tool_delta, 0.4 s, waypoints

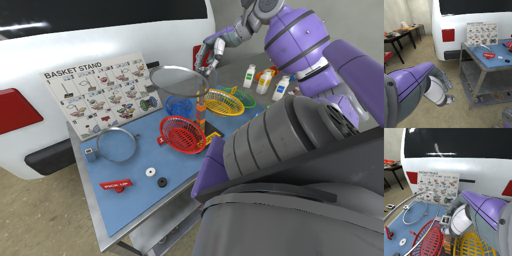R 36 186 467, -41 83 -36, -62 4 79, 21, tips 14 25 124, 23 61 126, 6 62 125, -10 43 56. L -318 329 -316, 33 87 37, 75 0 -66, 15, tips 15 -32 125, 24 -61 125, 7 -62 125, -10 -40 66. Base. Head -69 44. Camera 1276, 0 69 72, 100 0 0

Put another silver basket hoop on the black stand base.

R462503556500500500485t504524493i498484494m500492497r500500500 L500500500500500500499t500500500i500500500m500501500r500500500 B500500500
